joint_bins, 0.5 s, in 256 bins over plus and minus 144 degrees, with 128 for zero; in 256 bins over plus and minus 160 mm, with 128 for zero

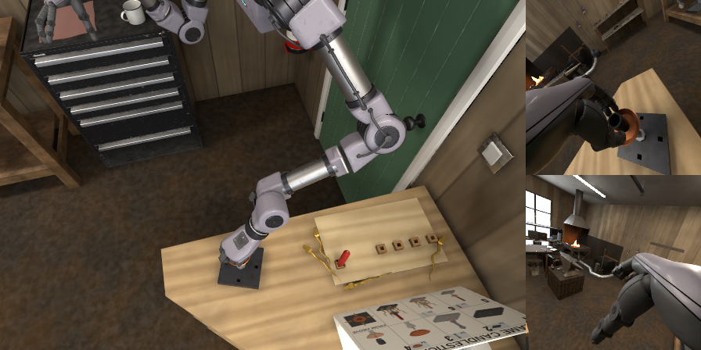R joints 17 5 135 38 -90 12, 503 -147 538, 22 52 -82, 88 25 40, 96, tips 15 -12 123, 26 105 124, 5 106 125, -16 106 122, -40 102 103. L joints -36 39 105 19 -32 25, 301 455 164, -1 -1 -100, -100 -7 1, 37, tips 15 -20 124, 23 -73 125, 5 -73 125, -11 -40 66, -27 -37 60. Torso joints 754. Base. Camera 354 775 1100, -21 -48 -85, -91 42 -1

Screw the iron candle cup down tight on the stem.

128 128 128 128 128 128 255 128 128 128 128 128 128 128 128 128 128 128 128 128 128 128 138 111 126 98 97 172 100 128 128 128 128 128 128 128 128 128 128 128 128 128 128 128 128 128 128 128
